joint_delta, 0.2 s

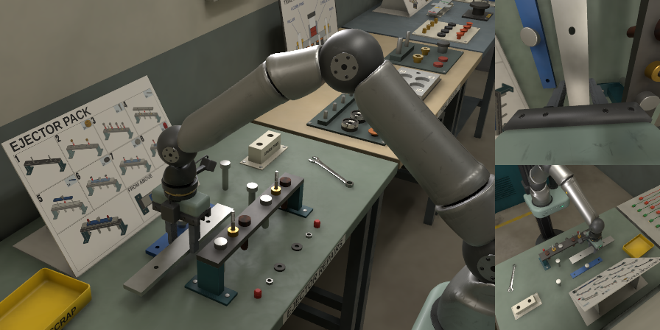R joints 1 42 13 89 -11 51 106, 612 82 52, -1 0 -100, -100 0 1, 44. Torso joints 516. Camera 11 841 795, 44 -74 -50, -86 -52 1

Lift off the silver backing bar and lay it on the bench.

R494522493502498473503490
